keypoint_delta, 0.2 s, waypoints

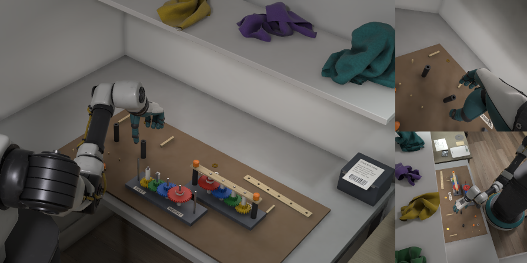R -100 1158 1544, 0 100 0, 41 0 91, 69, tips 15 7 125, 21 90 126, 4 92 125, -13 91 121, -27 85 110. Base. Camera 1263, 3 60 80, 100 -5 0

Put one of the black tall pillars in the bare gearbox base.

R498506500508500520491500481t500513500i500489500m500488500r500488500l499493499
